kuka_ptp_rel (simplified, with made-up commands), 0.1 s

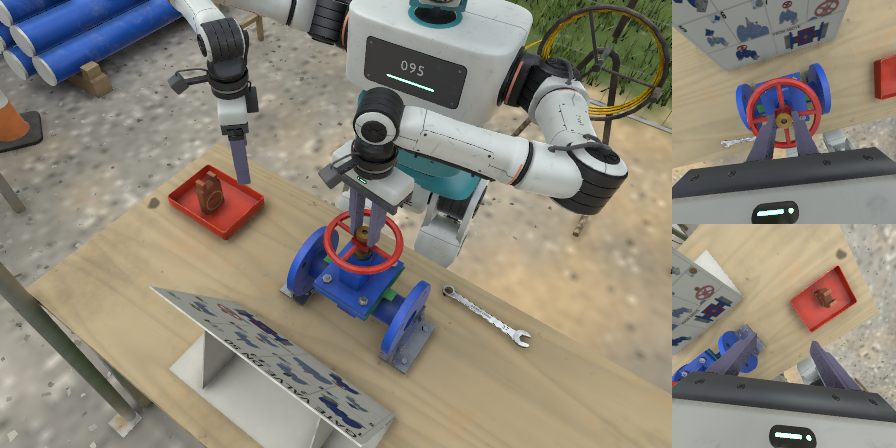R joints 121 55 -104 114 -70 93 108, 394 -240 278, 0 0 -100, -77 -64 0, 100. L joints 102 22 -83 95 -77 100 -118, 435 60 280, 0 0 -100, -22 -98 0, 28. Torso joints 353. Base. Camera 931 265 962, -55 -29 -78, -50 87 3

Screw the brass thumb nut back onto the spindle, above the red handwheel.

L: PTP_REL {A1 -0.67, A2 -0.10, A3 0.89, A4 0.22, A5 -0.74, A6 0.67, A7 -11.68}
L: GRIP(0.0)
